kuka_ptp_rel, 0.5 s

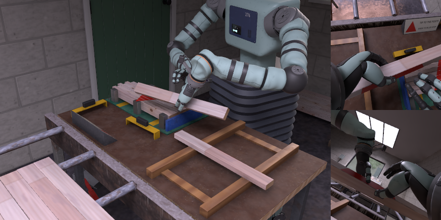R joints 47 20 -72 99 -45 -57 129, 472 129 200, 65 63 -42, 47 10 88, 47, tips 13 10 104, 17 69 105, 3 69 105. L joints 45 55 -34 99 106 -93 117, 493 183 171, -27 -74 -62, -64 -34 69, 35, tips 14 -18 104, 18 -65 105, 4 -66 105. Torso joints 282. Base. Camera 1069 1178 705, -41 -80 -45, -89 45 1

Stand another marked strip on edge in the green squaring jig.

R: PTP_REL {A1 0.35, A2 -5.96, A3 -0.15, A4 -12.51, A5 -9.08, A6 2.20, A7 9.37}
R: GRIP(15.1)
R: SET_thumb({thumb_x 0.0, thumb_y 9.9, thumb_z 0.1})
R: SET_index({index_x -0.5, index_y -13.7, index_z 0.7})
R: SET_middle({middle_x 0.0, middle_y -12.9, middle_z 0.7})
L: PTP_REL {A1 0.02, A2 0.01, A3 -0.03, A4 0.09, A5 -0.03, A6 -0.01, A7 0.11}
L: GRIP(20.6)
